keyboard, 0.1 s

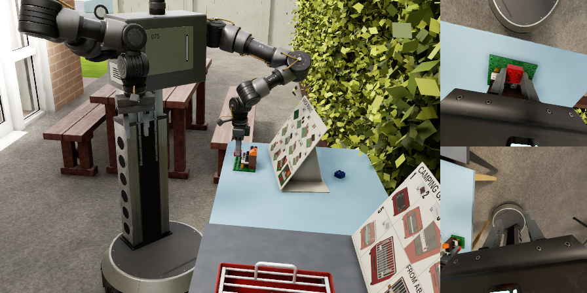R -243 487 1204, 0 100 0, -92 0 -40, 46. L 99 739 1652, 0 100 0, 13 0 99, 31. Base. Camera 804, 1 40 92, 100 -3 0

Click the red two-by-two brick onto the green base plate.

L> f4 x31
